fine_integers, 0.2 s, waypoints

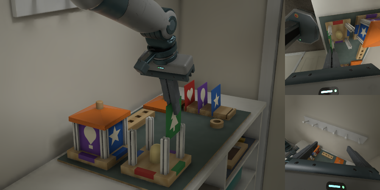R 550 -36 623, 65 57 -50, 66 -75 0, 128. L 398 268 201, 15 -34 -93, 92 40 0, 2. Camera -307 895 577, 76 -56 -34, -60 -80 -1
54981,-3574,62298,-22910,-8668,-13228,12800,39842,26833,20121,15387,23502,-3021,206

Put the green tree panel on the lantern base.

55000,-3558,62291,-22898,-8663,-13239,12800,39889,26850,17622,15393,23492,-3013,12
